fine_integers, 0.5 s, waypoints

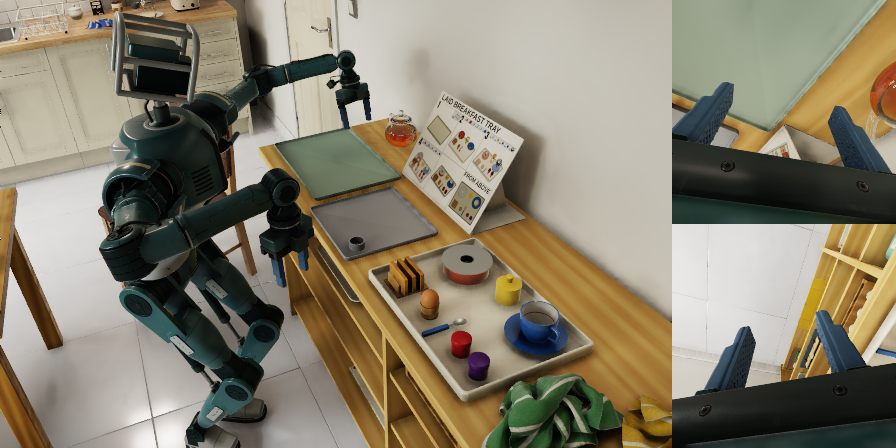R 422 -326 207, 1 0 -100, 50 87 1, 58. L 420 590 152, 16 -14 -98, 63 77 0, 90. Base. Camera 740 -1282 976, -19 82 -55, 98 18 -6
42165,-32575,20733,8083,30254,114,5793,41960,59038,15164,9876,27700,-1104,9000,0,0,0

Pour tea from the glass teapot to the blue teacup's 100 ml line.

42182,-32585,20723,8084,30261,107,5793,41975,59026,15160,9875,27697,-1103,9000,-4065,8721,-779
